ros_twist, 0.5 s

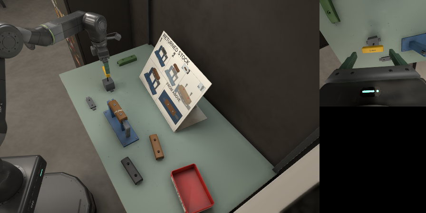R 444 518 157, 0 0 -100, 34 -94 0, 98. Base. Camera 640 -331 865, 7 62 -78, 100 -8 2

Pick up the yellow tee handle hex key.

twist: {linear: {x: -0.001, y: -0.002, z: -0.092}, angular: {x: -0.08, y: 0.01, z: 0.03}}
gripper: {position: 0.098}
cmd_vel: {linear: {x: 0.000, y: 0.000}, angular: {z: 0.000}}
